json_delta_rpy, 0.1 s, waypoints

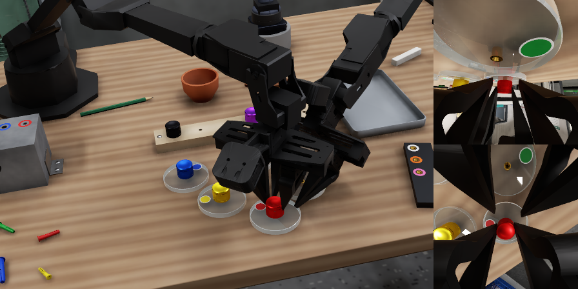R 527 -126 750, 0 0 -100, 64 77 0, 23. L 509 -102 742, 52 -63 -57, 77 63 0, 36. Camera 1090 -263 1258, -81 10 -57, 18 98 -9

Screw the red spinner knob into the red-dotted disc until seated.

{"right": {"position": {"x": -0.5, "y": -0.1, "z": 0.1}, "rotation": {"roll": 0.0, "pitch": -0.2, "yaw": -47.5}, "grip": 0.28}, "left": {"position": {"x": 0.3, "y": 0.0, "z": 0.0}, "rotation": {"roll": 0.0, "pitch": -0.3, "yaw": 0.0}}}
